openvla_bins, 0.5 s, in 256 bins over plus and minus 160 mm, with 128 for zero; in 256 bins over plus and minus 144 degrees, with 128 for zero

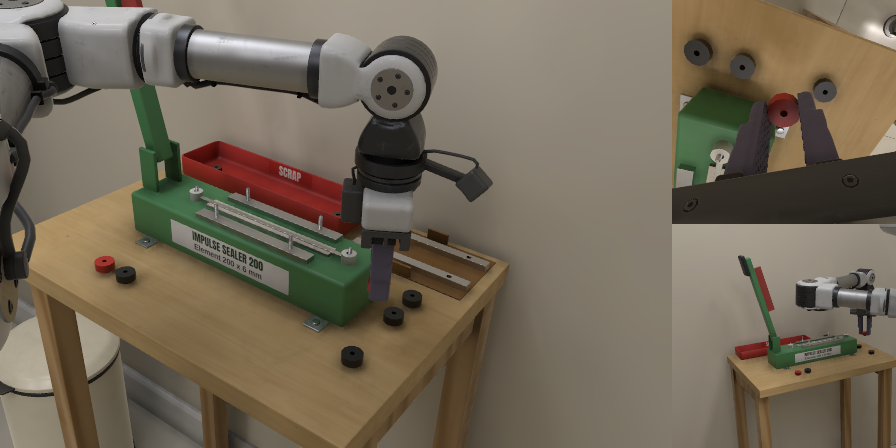R 47 61 715, -4 87 50, -6 49 -87, 23. Base. Camera 487, 5 -87 -49

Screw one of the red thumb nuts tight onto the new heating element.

121 93 130 129 113 120 0 128 128 128
